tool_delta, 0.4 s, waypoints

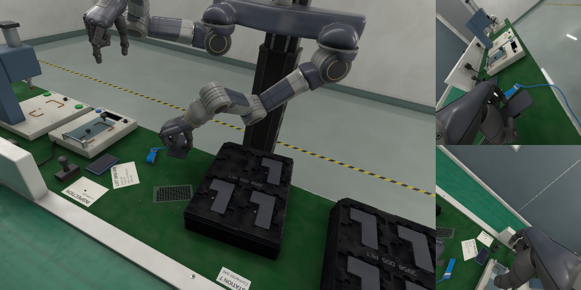R -261 224 667, -5 100 2, -45 -1 -90, 50, tips 15 1 124, 15 89 124, 6 44 74, -10 40 67, -21 39 60. L -92 498 638, -2 100 0, 97 2 -23, 19, tips 17 -23 107, 17 -69 108, 6 -45 63, -10 -43 56, -22 -41 51. Camera 563, 5 60 80, 100 -9 0

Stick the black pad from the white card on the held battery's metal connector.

R506550566496483501473t501520481i501482483m500500500r500500500l499500500 L465531451500498509485t500492497i501508497m500500500r500500500l500500500
